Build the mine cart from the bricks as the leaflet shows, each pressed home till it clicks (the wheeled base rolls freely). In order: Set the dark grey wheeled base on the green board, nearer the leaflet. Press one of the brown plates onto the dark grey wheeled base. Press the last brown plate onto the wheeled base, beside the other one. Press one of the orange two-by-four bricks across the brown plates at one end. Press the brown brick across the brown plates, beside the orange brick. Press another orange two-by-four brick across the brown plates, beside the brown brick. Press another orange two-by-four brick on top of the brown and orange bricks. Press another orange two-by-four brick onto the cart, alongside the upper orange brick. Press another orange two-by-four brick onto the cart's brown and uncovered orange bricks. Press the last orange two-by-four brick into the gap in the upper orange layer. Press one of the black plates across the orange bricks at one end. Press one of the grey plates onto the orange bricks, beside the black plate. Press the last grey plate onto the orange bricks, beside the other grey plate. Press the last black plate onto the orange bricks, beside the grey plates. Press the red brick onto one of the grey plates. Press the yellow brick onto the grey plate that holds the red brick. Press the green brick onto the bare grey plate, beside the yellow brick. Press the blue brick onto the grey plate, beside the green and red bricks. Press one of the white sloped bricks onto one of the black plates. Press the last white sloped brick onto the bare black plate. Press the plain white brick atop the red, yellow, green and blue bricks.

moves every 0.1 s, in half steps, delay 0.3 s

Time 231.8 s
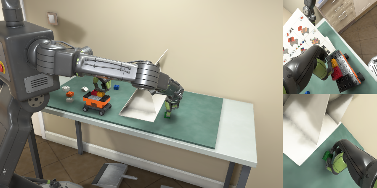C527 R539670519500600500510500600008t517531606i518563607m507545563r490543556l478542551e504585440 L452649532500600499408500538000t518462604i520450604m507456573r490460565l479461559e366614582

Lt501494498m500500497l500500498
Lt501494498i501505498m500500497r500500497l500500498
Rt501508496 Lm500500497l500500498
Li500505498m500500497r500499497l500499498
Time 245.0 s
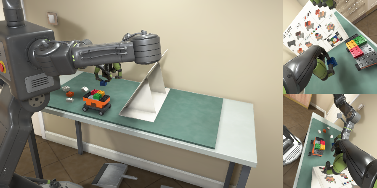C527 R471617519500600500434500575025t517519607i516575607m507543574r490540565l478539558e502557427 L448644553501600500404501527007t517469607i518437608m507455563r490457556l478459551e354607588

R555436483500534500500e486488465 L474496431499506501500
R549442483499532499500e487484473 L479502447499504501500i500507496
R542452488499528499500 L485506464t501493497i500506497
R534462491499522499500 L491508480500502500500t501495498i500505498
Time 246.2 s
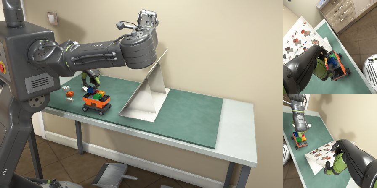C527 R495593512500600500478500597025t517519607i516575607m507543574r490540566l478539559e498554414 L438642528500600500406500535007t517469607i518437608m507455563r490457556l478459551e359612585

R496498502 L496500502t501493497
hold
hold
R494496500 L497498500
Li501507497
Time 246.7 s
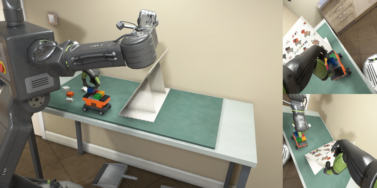C527 R495593512500600500477500597025t517519607i516575607m507543574r490540566l478539559e498554414 L438642528500600500406500535007t518469607i518437608m507455563r490457556l478459551e359612585

hold
R497498500 Lt501492497
hold
Lt501492496
hold
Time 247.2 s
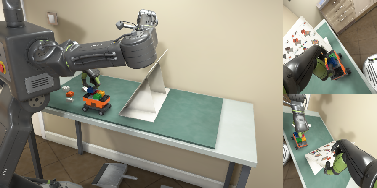C527 R495593512500600500477500597025t517519607i516575607m507543574r490540566l478539559e498554414 L438642528500600500406500535007t518469607i518437608m507455563r490457556l478459551e359612585

hold
L497502500500504500500i502508496
L497506500500506500500
L497514500500504500500
L497522500500504500500i501508496
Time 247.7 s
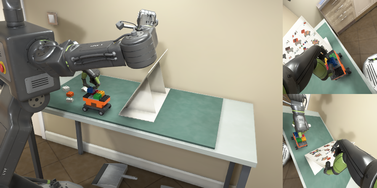C527 R495593512500600500477500597025t517519607i516575607m507543574r490540566l478539559e498554414 L438642528500600500406500535007t518468607i518437608m507455563r490457556l478459551e359612585

L499522501
L499516501
L500510500
L500506500
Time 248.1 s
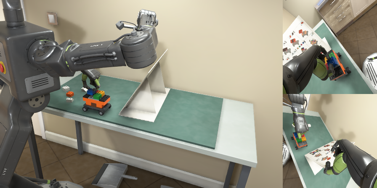C527 R495593512500600500477500597025t517519607i516575607m507543574r490540566l478539559e498554414 L438646528500600500408500539007t518469607i518437608m507455563r490457556l478459551e358614584

L500506500
L497506500
hold
hold
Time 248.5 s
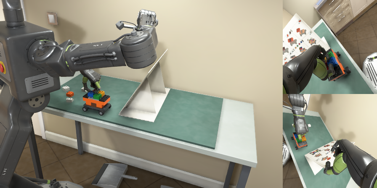C527 R495593512500600500477500597025t517519607i516575607m507543574r490540566l478539559e498554414 L439648528500600500408500539007t518469607i518437608m507455563r490457556l478459551e357615584

L497502500
hold
hold
hold
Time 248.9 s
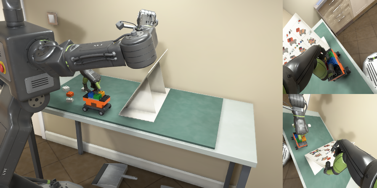C527 R495593512500600500477500597025t517519607i516575607m507543574r490540566l478539559e498554414 L439649528501600500408501539007t518469607i518437608m507455563r490457556l478459551e357615584

Lt500496498i501504498
L496498502t499500500i500501500
L496492502t500502500i500498500
L497488500t500503500i500497500
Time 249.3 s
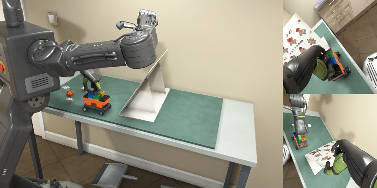C527 R495593512500600500477500597025t517519607i516575607m507543574r490540566l478539559e498554414 L439649528501600500408501539007t518469607i518437608m507455563r490457556l478459551e357615584

L497490500
Lm500501504r500502502l500501501
Lm500500506r500502506l501502505
Lm500500507r500500505l501501504
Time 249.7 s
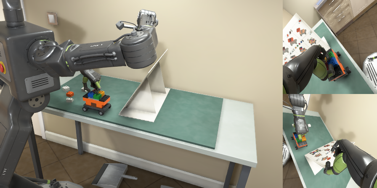C527 R495593512500600500477500597025t517519607i516575607m507543574r490540566l478539559e498554414 L439648528500600500408500539010t518470607i518436608m507455563r490457556l478459551e357614584

Lt500495500i500505500m500500508r500501508l501501507
L499496499
L500494500i500505500
L500498500t500498500i501505500
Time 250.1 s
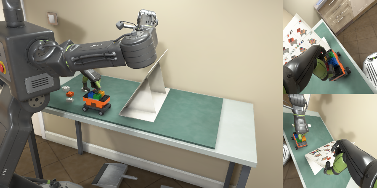C527 R495593512500600500477500597025t517519607i516575607m507543574r490540566l478539559e498554414 L439647528500600500408500539012t518472607i518434608m507456569r490459561l478460555e357614584

L497504500i501505500l500500501
L496510499t500498500i501505500
L494516500t500497500i500505500e494500500
L493522502500500503500t500497500i500504500
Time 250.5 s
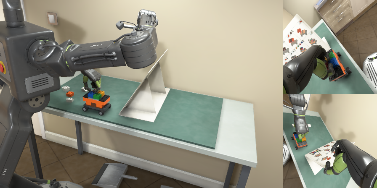C527 R495593512500600500477500597025t517519607i516575607m507543574r490540566l478539559e498554414 L439647528500600500408500539004t518467607i518440608m507456574r490460566l479461559e358614584

L493526502t500498501i500504501
L493528502t500498501
L492532503502500504500
Lt500498502
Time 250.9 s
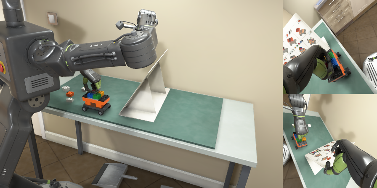C527 R494593512500600500477500597025t517519607i516575607m507543574r490540566l478539559e498554414 L439649528500600500408501539000t518463605i519447606m507456574r490460566l478461560e357614584

Lt500502501i499496503
L493520502500500503500t500499500i499499502m500500499r500500499l500500499
L494508500t501496499i500502501m500500497r500500497l501500497
L494502500500500500500t501495499i500503501
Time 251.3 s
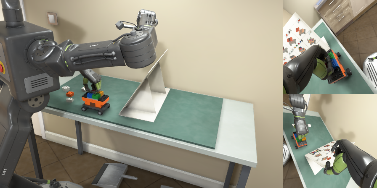C527 R494593512500600500477500597025t517519607i516575607m507543574r490540566l478539559e498554414 L439649528501600500408501539000t518462605i520450604m507456574r490460566l478461560e357614584

L497498500m500500497r500500497
Lt501494498i501504499m500500497r500500497l501500497
Lt501494498m500500497r500500497
L496500499i501505498m500500497r500500497
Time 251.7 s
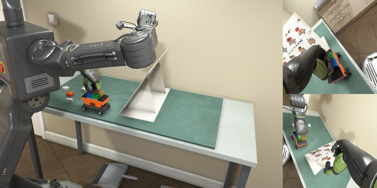C527 R495593512500600500477500597025t517519607i516575607m507543574r490540566l478539559e498554414 L439649528500600499408501539000t518462605i520450605m507456571r490460563l479461557e357614584

Lm500500497r500500497l500500498
L496500499t501494498m500500497l500500498
Li499505498m500500497r500499498
Lt501493497m500500497l500500499
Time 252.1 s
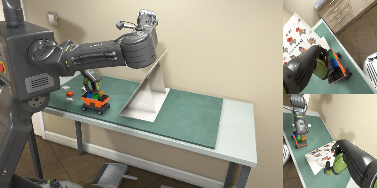C527 R495593512500600500477500597025t517519607i516575607m507543574r490540566l478539559e498554414 L439649528500600500408500539000t518461605i521451606m507456568r491460560l479461554e357614584

L497492500t501498499i499501499m499500500r499499500
L499482504t500508502i498488502m500501505r499501502l500500503
L506474522500502500500t499517502i497478501m500501506r500500506l499499505
L514474544500504500500t498518502m500500508r500500505l500500506
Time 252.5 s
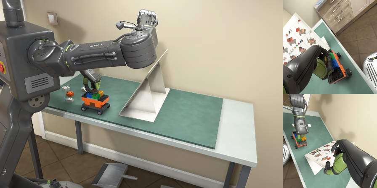C527 R495593512500600500477500597025t517519607i516575607m507543574r490540566l478539559e498554414 L439649528500600500408500539000t517461605i520451606m507456564r491460558l479461553e357614584

L523490563500506500500t499513501i498485500r500500504
L529508577500508500500t500507500m500499504r500500502
L530530578500510500500t500503499r500500502
L529548574501510499500m500500501l500500501
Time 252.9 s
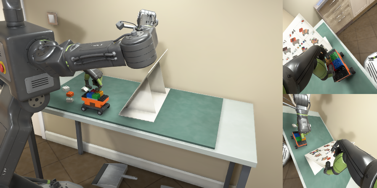C527 R495593512500600500477500597025t517519607i516575607m507543574r490540566l478539559e498554414 L442644535500600500409500541018t516477608i517430608m506457572r490460563l478460558e357609587

L523558563501510499500
L517558552500508500500r500500501
L512548539500506500500
L509540528501504499500
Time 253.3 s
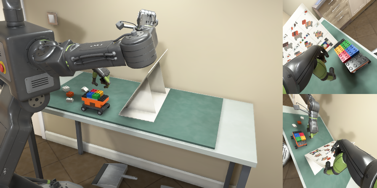C527 R495593512500600500477500597025t517519607i516575607m507543574r490540566l478539559e498554414 L448651550500600500411500546025t516481607i516425608m506456574r490460565l478461559e357609587

L506528517
L500518508500502500500
L497508503
L497502500
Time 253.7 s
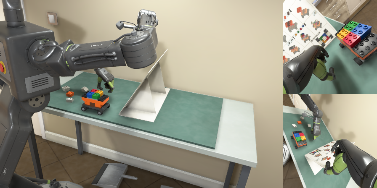C527 R495593512500600500477500597025t517519607i516575607m507543574r490540566l478539559e498554414 L452663560500600500414500551025t516481607i516425608m506456574r490460566l478461560e358612585

hold
hold
B499500503
B493499513
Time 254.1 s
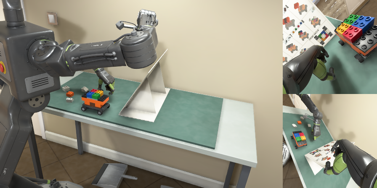C527 R495593512500600500477500597025t517519607i516575607m507543574r490540566l478539559e498554414 L453665561500600500414500552025t516481607i516425608m506456574r490460566l478461560e359612585

B484497528
B475496543
B468495555
B463494564
B462493567
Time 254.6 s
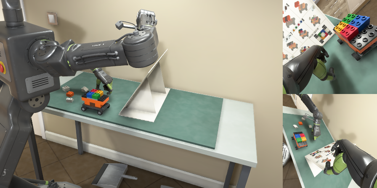C527 R492593515499600500473500596025t517519607i516575607m507543574r490540566l478539559e498554416 L448665561499600499412500548025t516481607i516425608m506456574r490460566l478461560e352612581

B463493566
B466493560
B472494551
B479496537
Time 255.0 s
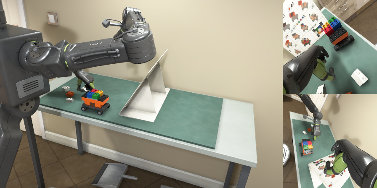C527 R472592520500600500456500590025t517519607i516575607m507543574r490540566l478539559e498554426 L420665558500600500405500531025t516481607i516425608m506456574r490460566l478461560e324612561

B488498522
hold
hold
hold
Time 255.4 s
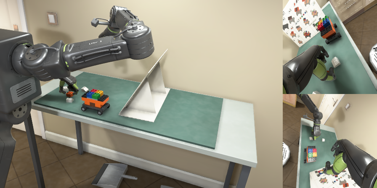C527 R457593523500600500442500581025t517519607i516575607m507543574r490540566l478539559e497554436 L399665552500600500401500514025t516481607i516425608m506456574r490460566l478461560e303613538

hold
hold
hold
hold
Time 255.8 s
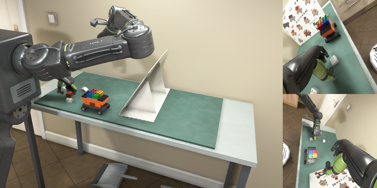C527 R457593525500600499441500581025t517519607i516575607m507543574r490540566l478539559e497554436 L399665553500600499401500514025t516481607i516425608m506456574r490460566l478461560e303613538

hold
hold
hold
hold
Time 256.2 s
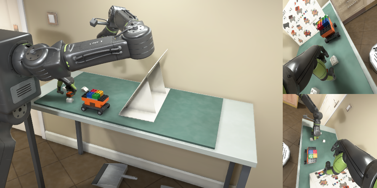C527 R456593524500600500441500581025t517519607i516575607m507543574r490540566l478539559e497554435 L399665552500600500401500514025t516481607i516425608m506456574r490460566l478461560e303612538

hold
hold
hold
hold
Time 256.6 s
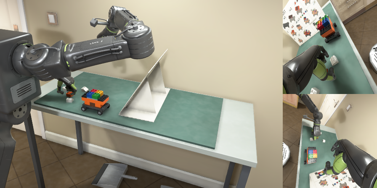C527 R456593524500600500441500581025t517519607i516575607m507543574r490540566l478539559e497554435 L399665552500600499401500514025t516481607i516425608m506456574r490460566l478461560e303612538

L505504496500498500500
L509510492500494500500
L511516491502494499500
L509522492502496499500
L504522494
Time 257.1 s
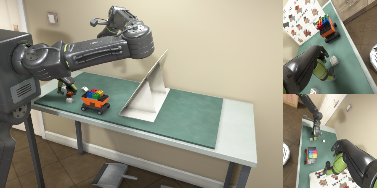C527 R456593524500600500441500581025t517519607i516575607m507543574r490540566l478539559e497554435 L400666552500600499401500512025t516481607i516425608m506456574r490460566l478461560e304613538

L499516498
L497510499
L499506498
L499502498
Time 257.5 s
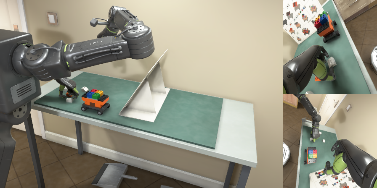C527 R457593524500600500441500581025t517519607i516575607m507543574r490540566l478539559e497554435 L401671551500600500400500510025t516481607i516425608m506456574r490460566l478461560e305615537

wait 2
Lt501490500i500505500
hold
Li500505500
Lt501498500i501505500
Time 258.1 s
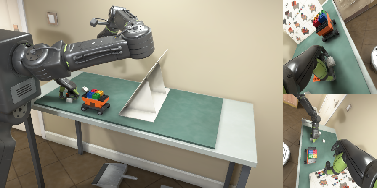C527 R456593524500600500441500581025t517519607i516575607m507543574r490540566l478539559e497554435 L402672551500600500401500510025t516481607i516425608m506456574r490460566l478461560e305616536

Lt500504499i501503499m500500499l501500499
Lt500501498i501505497m500500497r500500498l501500497
Lt500496497i501507496r500500497
Li501505498m500500497
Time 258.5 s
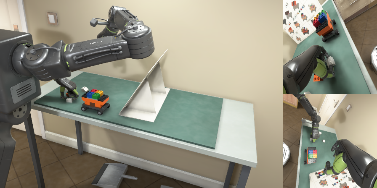C527 R456593524500600500441500581025t517519607i516575607m507543574r490540566l478539559e497554435 L402672551500600500401500510015t517473607i517430608m506456574r490460566l478461560e305616536

Lt500492498i501507499m500500497r500500497l501500497
Lm500500497r500500497
L497498499m500500497
Li501508497m500500497r500500497l500500498
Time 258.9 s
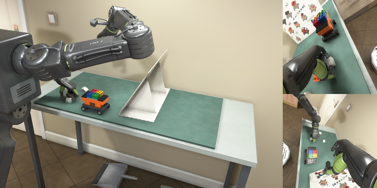C527 R456593524500600500441500581025t517519607i516575607m507543574r490540566l478539559e497554435 L402672551500600500401500510016t517475606i518432607m506456571r490460563l479461557e305616536

hold
L497492499500498500500m500500497r500499497l500500498
L497478499
L503464497499494498500m500500497l500499499
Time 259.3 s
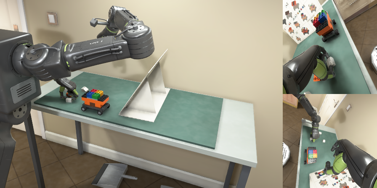C527 R456593524500600500441500581025t517519607i516575607m507543574r490540566l478539559e497554435 L402672551500600500401500510015t517474606i517432608m506456567r491461560l479461554e305616536

L512454493499486498500m500499498r499499499l500499499
L517456488500476500500
L524464485500468500500
L526472484500464500500r500499499l500499499
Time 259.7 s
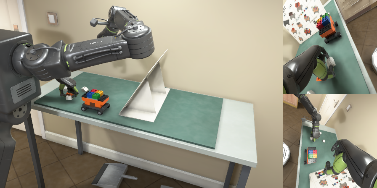C527 R456593524500600500441500581025t517519607i516575607m507543574r490540566l478539559e497554435 L403665550500600500400500504015t517474606i517432608m506456564r490459558l479460552e305614537

L528476484500462500500
L528476484500462500500
L527474482500464500500t501492498m500500499r500498499
L527476482500464500500
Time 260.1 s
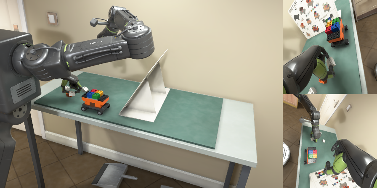C527 R456593524500600500441500581025t517519607i516575607m507543574r490540566l478539559e497554435 L408660548500600500402500482016t517474606i517432608m506455563r490459557l478459551e307615537

L525476483500462500500
L525476483500462500500
L528476484500462500500
L528476484500462500500
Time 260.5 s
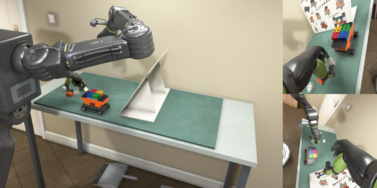C527 R456593524500600500441500581025t517519607i516575607m507543574r490540566l478539559e497554435 L414655544500600500411500455016t517474607i517432608m506455562r490457556l478459551e315618536

L527476482503464501500
L525476483503464501500e561496491
L526476484500464500500e562492488
L526476484500464500500e563494484
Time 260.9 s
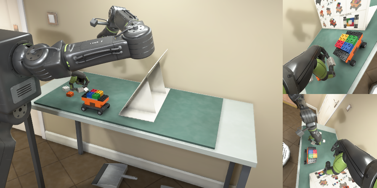C527 R457593524500600500441500581025t517519607i516575607m507543574r490540566l478539559e497554435 L421650540500600500428500431016t517474607i517432608m506455562r490457556l478459551e327620534

L523478483500466500500e560494483
L520484485500472500500e550488489
L515488489500478500500e539478499
L509494492500484500500e526478504
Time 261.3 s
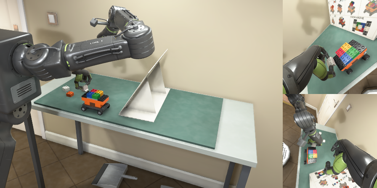C527 R457593524500600500441500581025t517519607i516575607m507543574r490540566l478539559e497554436 L428644537500600500452500412016t517474607i517432608m506455562r490457556l478459551e343619530

L504500494500490500500e515484504
L501504497e507492501
Le504496500
hold
